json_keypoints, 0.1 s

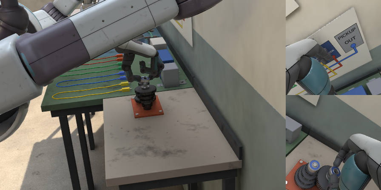R 505 236 107, 5 4 -100, 100 -5 5, 11, tips 24 35 133, 26 79 136, 9 55 79. L 625 533 335, 0 0 -100, -100 0 0, 119, tips 21 13 152, 30 -130 154, 6 -130 154. Camera 343 -939 563, 12 91 -39, 98 -16 -9
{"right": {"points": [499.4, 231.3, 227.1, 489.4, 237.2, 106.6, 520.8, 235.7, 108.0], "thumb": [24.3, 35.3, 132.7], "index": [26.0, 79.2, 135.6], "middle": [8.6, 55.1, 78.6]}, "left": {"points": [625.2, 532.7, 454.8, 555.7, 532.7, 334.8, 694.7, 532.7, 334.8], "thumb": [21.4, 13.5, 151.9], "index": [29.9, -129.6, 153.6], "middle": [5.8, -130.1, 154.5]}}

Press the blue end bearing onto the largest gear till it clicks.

{"right": {"points": [498.0, 231.2, 223.1, 493.7, 236.9, 102.9, 513.7, 236.0, 103.8], "thumb": [25.4, 46.7, 128.8], "index": [28.0, 66.2, 129.4], "middle": [8.6, 55.2, 78.5]}, "left": {"points": [625.1, 532.8, 454.8, 555.6, 532.8, 334.8, 694.6, 532.7, 334.8]}}
